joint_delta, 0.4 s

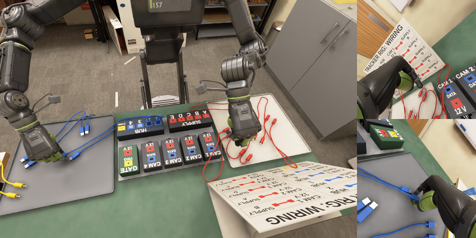R joints 24 67 -38 77 92 -41 -33, 483 -465 34, 0 0 -100, 92 40 0, 3, tips 15 34 124, 16 59 126, 7 45 63, -10 41 57, -22 42 51. L joints 47 19 -45 93 11 -84 40, 600 116 157, 14 10 -98, -99 1 -14, 0, tips 11 -61 108, 24 -17 101, 6 -47 64, -10 -43 57, -21 -41 52. Torso joints 433. Base. Camera 791 -128 625, -54 15 -82, 20 98 5

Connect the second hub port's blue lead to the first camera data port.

R503507502507501494507497t501514496i503483494m500500500r500502499l500500500 L500500500499500500500501t500517510i499475520m500499498r499499497l500498497 B500500500
